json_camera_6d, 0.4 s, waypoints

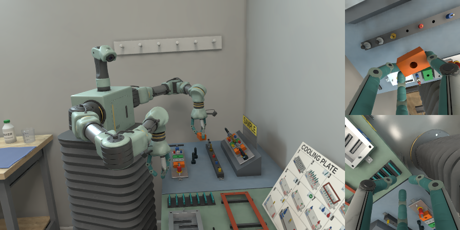R -48 242 1155, 6 97 25, -37 -21 91, 30, tips 0 -22 147, 20 12 147, -20 12 147. L 158 102 1606, 6 97 25, 23 23 -95, 42, tips 0 61 151, 10 -9 147, -10 -9 147. Base. Camera 1502, -6 -97 -25
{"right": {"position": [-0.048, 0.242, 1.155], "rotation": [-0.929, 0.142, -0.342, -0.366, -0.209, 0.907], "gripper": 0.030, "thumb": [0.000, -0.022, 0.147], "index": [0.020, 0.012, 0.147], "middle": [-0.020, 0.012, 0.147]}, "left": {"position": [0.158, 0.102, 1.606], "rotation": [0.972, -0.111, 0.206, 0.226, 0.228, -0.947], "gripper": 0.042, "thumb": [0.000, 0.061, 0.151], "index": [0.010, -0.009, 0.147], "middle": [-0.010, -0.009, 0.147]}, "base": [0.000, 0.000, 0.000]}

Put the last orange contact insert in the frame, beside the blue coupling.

{"right": {"position": [-0.049, 0.242, 1.154], "rotation": [-0.929, 0.143, -0.342, -0.366, -0.209, 0.907], "gripper": 0.029, "thumb": [0.000, -0.022, 0.147], "index": [0.020, 0.012, 0.147], "middle": [-0.019, 0.012, 0.147]}, "left": {"position": [0.111, 0.120, 1.525], "rotation": [0.995, -0.071, 0.063, 0.078, 0.242, -0.967], "gripper": 0.028, "thumb": [0.000, 0.048, 0.152], "index": [0.007, -0.001, 0.144], "middle": [-0.009, -0.002, 0.145]}, "base": [0.000, 0.000, 0.000]}
